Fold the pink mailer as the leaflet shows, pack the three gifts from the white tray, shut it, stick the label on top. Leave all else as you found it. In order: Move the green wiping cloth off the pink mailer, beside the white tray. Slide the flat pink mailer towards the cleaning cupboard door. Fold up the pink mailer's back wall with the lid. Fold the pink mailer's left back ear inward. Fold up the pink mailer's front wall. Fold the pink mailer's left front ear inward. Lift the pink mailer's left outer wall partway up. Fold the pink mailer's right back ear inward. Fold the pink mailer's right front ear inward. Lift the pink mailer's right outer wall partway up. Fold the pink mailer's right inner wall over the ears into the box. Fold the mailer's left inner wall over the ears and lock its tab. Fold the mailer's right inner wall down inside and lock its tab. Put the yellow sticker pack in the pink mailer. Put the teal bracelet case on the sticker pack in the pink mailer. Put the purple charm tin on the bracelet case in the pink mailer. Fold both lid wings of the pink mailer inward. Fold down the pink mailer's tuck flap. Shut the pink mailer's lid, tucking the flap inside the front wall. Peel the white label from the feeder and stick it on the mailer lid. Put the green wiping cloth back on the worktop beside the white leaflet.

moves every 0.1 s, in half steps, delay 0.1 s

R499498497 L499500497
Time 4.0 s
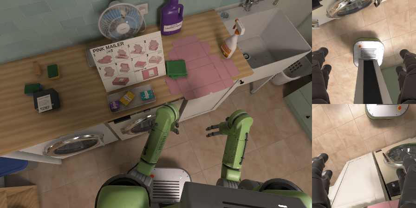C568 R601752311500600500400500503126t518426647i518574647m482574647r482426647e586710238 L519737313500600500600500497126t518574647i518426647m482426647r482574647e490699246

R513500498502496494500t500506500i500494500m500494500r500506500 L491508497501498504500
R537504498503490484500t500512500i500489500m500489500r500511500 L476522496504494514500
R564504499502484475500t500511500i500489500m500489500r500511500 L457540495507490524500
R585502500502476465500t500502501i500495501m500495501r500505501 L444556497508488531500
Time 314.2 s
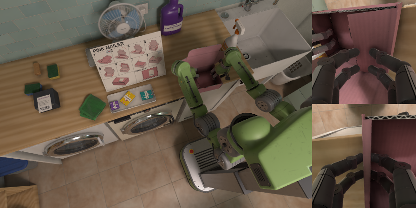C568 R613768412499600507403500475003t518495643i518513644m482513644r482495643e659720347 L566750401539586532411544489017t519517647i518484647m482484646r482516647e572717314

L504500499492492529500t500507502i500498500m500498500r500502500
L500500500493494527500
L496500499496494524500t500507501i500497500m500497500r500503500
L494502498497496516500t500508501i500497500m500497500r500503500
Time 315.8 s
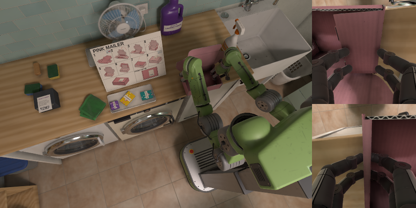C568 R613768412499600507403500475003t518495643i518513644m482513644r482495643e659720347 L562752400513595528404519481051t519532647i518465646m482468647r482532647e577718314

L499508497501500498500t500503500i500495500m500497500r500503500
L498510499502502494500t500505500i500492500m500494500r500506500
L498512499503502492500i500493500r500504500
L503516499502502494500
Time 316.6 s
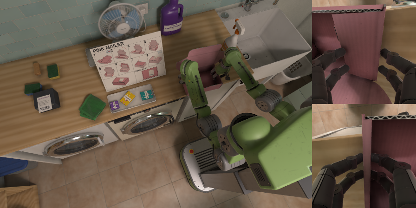C568 R613768412499600507403500475003t518495643i518513644m482513644r482495643e659720347 L562757401518594529404523482062t519537647i518459647m482464647r482537647e576720313

L505518498495498509500t500483496i500526495m500522494r500475494
L507520498495498509500t500491498i500511498m500508498r500485497
L509522499495498507500t500498500i500499501m500497502r500494500
L509524499495498509500t500502501i500496501m500494502r500500501
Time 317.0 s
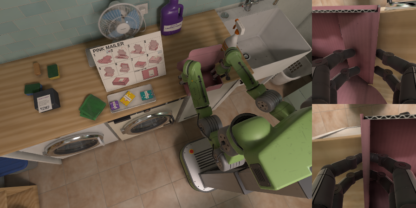C568 R613769412499600507403501475003t518494643i518513643m482513643r482494643e659720347 L562760400510596526403516479034t519527644i518477644m482485642r482527644e577721313

L507524498492498510500i500497501m500498501r500501501
L504520499492498510500t500501500i500498500m500499500r500501500
L501518498493498508500t500500501i500497502m500490503r500500501
Rt501521487i499472484m499467479 L501516498492500506500m500489503
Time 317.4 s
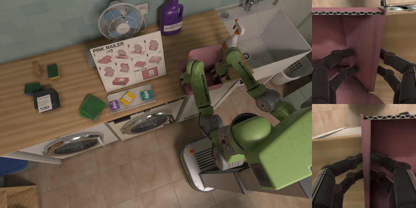C568 R613768412499600507403500475003t518494643i518513643m482513644r482494643e659720347 L562764400503598521403508477043t519530646i518472645m482480643r482531646e578722314

L499514497489500507500t500497500i500504501m500502501r500494500
L496514499485498505500t500487497i500521495m500520495r500480495
L496514499483498505500t500477492i500534487m500534486r500467488
L496514499489500502500t500474490i500537483m500535483r500463484
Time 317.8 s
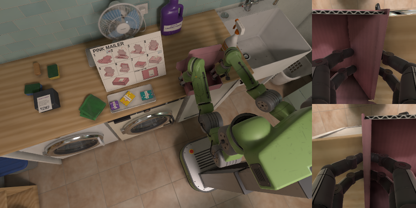C568 R613768412499600507403501474003t519494643i518513643m482513644r482494643e659720347 L561767400499599512403502476031t519526645i518479644m482482644r482526645e579721317

L498512499496500501500i500521490m500523488
L503510499t500482493i500510498m500515495r500472489
L501510498
L501512498t500481492i500512496m500517493r500471487
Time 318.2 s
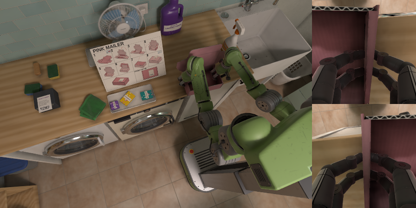C568 R613768412499600507403501475003t519494643i518513643m482513643r482494643e659720347 L559768399497600509403499475004t519515642i518496639m482496640r482515642e578720320

L499512497i500513494m500518491
L497512497i500514493m500519490r500471485
L495512496
L493510495
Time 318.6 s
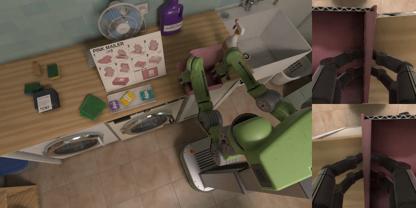C568 R613768412499600507403501475003t519494643i518513643m482513643r482494643e659720347 L559768399497600509403500476003t519514643i518494640m482495641r482514643e578720320

L493510495
L493508495
hold
hold
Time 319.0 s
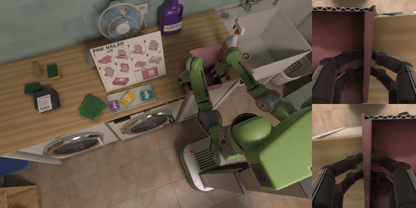C568 R613768412499600507403500475003t519494643i518513644m482513643r482494643e659720347 L558768399498600509403500476003t519513643i518494640m482494641r482513642e577720320

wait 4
L497510497t500487494i500511497m500516494r500477489
L497512497t500489495i500507498m500512496r500481491
L497514497t500491496i500504500m500510497r500483493
L497516497t500492496i500503500m500508498r500485494
L497518497t500493497i500502501m500507499r500486495
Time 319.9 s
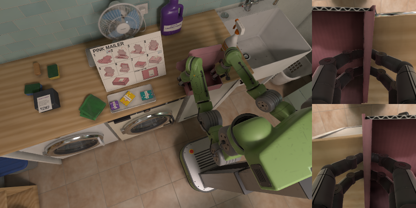C568 R613768412499600507403500475003t519494643i518513644m482513644r482494643e659720347 L558768399498600510403500476005t519513643i518492641m482493642r482513643e577720320

Lt500494498r500488496
L501516496t500496498i500504499r500490496
L503516497t500497499i500503499m500507498r500493498
L505514498t500499499i500501499m500503499r500498499
L507512498t500501500i500499500m500501500r500500501
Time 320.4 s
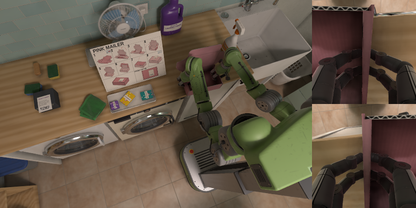C568 R613768412499600507403500475003t519494643i518513644m482513643r482494643e659720347 L558768399497599510403500476005t519512642i518491643m482492644r482512642e577721320

L507510498t500499500i500500501m500500499r500499500
L507504498t500499500i500500501m500500499
L507500498i500501500m500501500
Lt500498499m500501500
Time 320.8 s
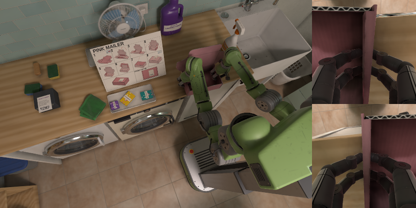C568 R613768412499600507403501474003t519494643i518513644m482513643r482494643e659720347 L558769399497600509403500476009t519515643i518490643m482491643r482515643e578721320

L506502500t500497499i500501499r500496499
Lt500496499r500495499
Lt500495499i500501499m500502500r500494499
Lt500495498r500493498
Lt500497498i500499499m500499500r500495498
hold
Li500498500m500498500r500496498
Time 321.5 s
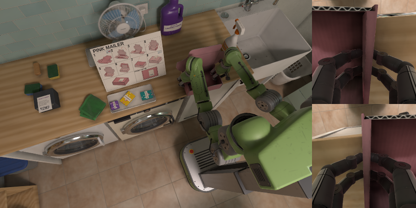C568 R613768412499600507403501475003t519494643i518513644m482513643r482494643e659720347 L559769399497600509403500476009t519515643i518490643m482491644r482515643e578721320

Lt500499499i500497500m500497500r500497498
L507500498i500497500m500497499
Lt500499499r500497498
L506500500t500499499
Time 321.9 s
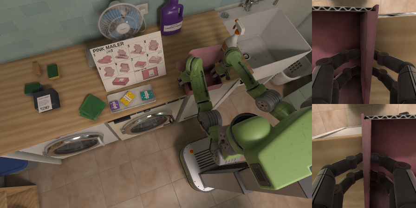C568 R613768412499600507403501475003t519494643i518513644m482513643r482494643e659720347 L559769399497600509403500475014t519516642i518486642m482487644r482516643e578721320

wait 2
Lm500501500
hold
Li500501501
R498498499 L504498501508500501500m500502501r500495499
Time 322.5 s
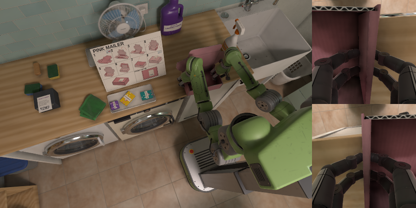C568 R613768412499600507403501474003t519494643i518513644m482513643r482494643e659720347 L559769399498600508403500475016t519517642i518485642m482486643r482517642e578721320

R497498501499498502500 L503498503514498503500
R497498503 L502496505520498505500t500497499r500494498
R496498505502498501500 L502494507523498506500i500501500r500494498
R496498505 L501494509525498507500t500497500i500502500m500502499
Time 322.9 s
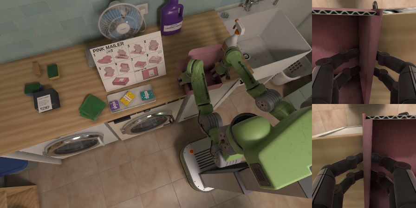C568 R613768413498600506404500474003t519494643i518513644m482513643r482494643e659720348 L559769400495598517403500475016t519517642i518486643m482486645r482517643e579723316

R496498505500496500500 L501492509527498507500r500493498
R496500505 L501492509532498507500t500496500
R495500507499496502500 L500492511532496507500t500496499i500502499m500502499
R496500505499494502500 L500492511533496509500
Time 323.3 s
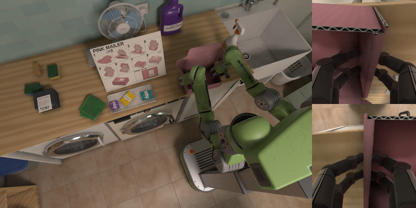C568 R612768415498600507404501472003t519495643i518514644m482512643r482494643e658720349 L558768403490593535404500473015t519517643i518486644m482487644r482517643e581729307

R496498505 L500492511533496509500
R496498505500496500500t499520487i501470483m501469479r501533477 L500492511533498509500i500501499
R496500505500494500500 L499490510533498509500t500496498r500495497
R496500505 L499492510531496509500
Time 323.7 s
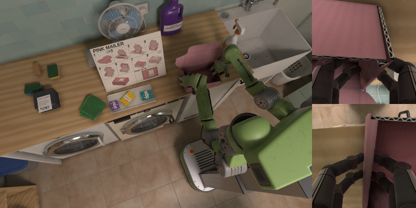C568 R612768417498600507404500471003t519496642i518514644m482512643r482493643e657720351 L557767405483582555404500471014t519517643i518487643m482487644r482515643e583734298

R496498505500494500500t500519488i501469483m501469480r501533478 L500492511531496509500t500496498
R496500505 L500492511528498510500m500502499
R497502503500494500500 L501492509525498509500r500497499
R497500503 L499492508523498506500t500496499r500498499
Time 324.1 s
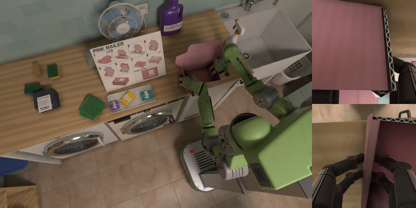C568 R611768419498600507405500469003t518496642i518515644m482511643r482493643e656719352 L556766408477568570405500469014t519517642i518487643m482487644r482514642e585738289

L500492506520498505500
R499500497e497498501 L501494504511498504500e501514492
Lr500499499
R499500496498494499500i501468482m501470481r501534478
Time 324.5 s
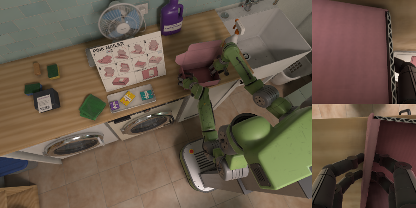C568 R611768420498600507405500468003t519496642i518515644m482511643r482492643e656719353 L556765409473558577406500467014t519516643i518487643m482487644r482514642e586740286

Lm500501499
Li500500499r500499500
Lt499498499i500497500m500498499r500502500
Lt499504501i500490502m500489501r500508503
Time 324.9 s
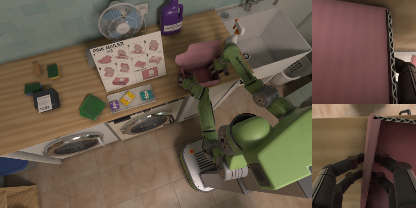C568 R611768420498600507405500467003t519496642i518515644m482511643r482492643e656719353 L556765409473558577406500467014t519517643i518487643m482488643r482514641e586741286

Lt499508503i500487504m500486503r500512505
Rt499518488i501468482m501470480r501535476 Lt500509503i500487504m500489503
R503498499500498500500 L500498500502500501500t500509503i500489503m500493502r500507502
R503498499 L500498500502506501500t500504502i500492502
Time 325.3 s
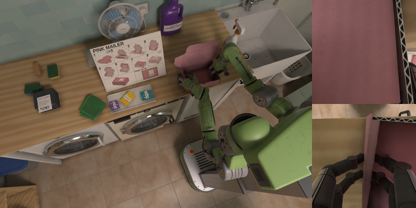C568 R610768420498600507406500467003t518496642i518515644m482512643r482493643e655719353 L556765410473558577406500467034t518524645i518473646m482476646r482525646e586741286

Ri501469482m501469479r501533477 L498498499500512500500t500501501
L498500499500514500500
L498500499500512500500i500501499
L498498499500508500500i500503499
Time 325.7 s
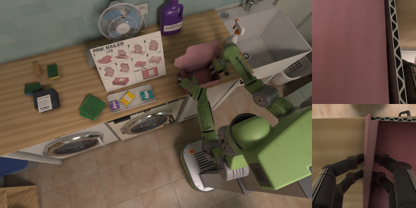C568 R610768420498600507406500466003t518496642i518515644m482512643r482494643e656719353 L556765410479557579403500474046t518528647i518465648m482473646r482528646e586741286

Li500504499
L501498498i500505499
Li500506499
Li500507499
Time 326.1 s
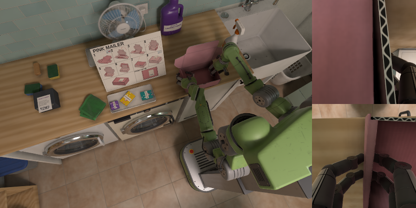C568 R610768420498600507406500466003t518496642i518515644m482512643r482494643e656719353 L556765410482557580403500477045t518528647i518467647m482473646r482528646e586741286

hold
Li500506499
Li500506499
L499500497
